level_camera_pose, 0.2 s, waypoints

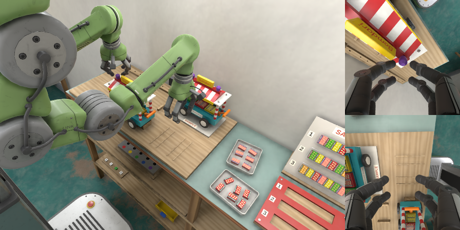R 48 563 606, -1 100 1, -64 0 -77, 51, tips 19 -33 146, 18 33 147, -18 34 147, -18 -33 147. L -203 509 792, -5 93 35, -100 -2 -10, 26, tips 18 21 147, 18 -21 146, -18 -21 146, -18 20 146. Base. Camera 732, 3 69 72, 100 -4 0
R512641401499600501436500423051t500500500i500500500m500500500r500500500 L449627448495593535400498490026t500500500i500500500m500500500r500500500 B500500500

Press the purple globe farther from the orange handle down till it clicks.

L449624448495593535401498490026m500501500
